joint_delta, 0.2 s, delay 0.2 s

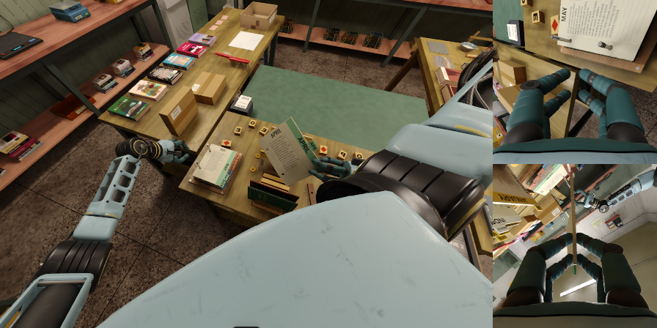R joints -27 112 -73 119 57 88 -68, 221 -352 283, 77 63 -13, -46 68 57, 0, tips 18 -7 130, 19 6 131, -19 7 130, -19 -7 130. L joints 41 10 -43 62 -125 59 160, 596 2 149, 27 -54 -80, -63 53 -57, 11, tips 19 13 131, 19 -14 131, -19 -14 131, -19 14 131. Torso joints 916. Base. Head -30 60. Camera 111 -36 739, 43 -25 -87, -50 -87 0

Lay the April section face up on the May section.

R557223582581598349446500t500527482i500461465m500462467r500539467 L500500500500500500500501t500500500i500500500m500500500r500500500 B500500500
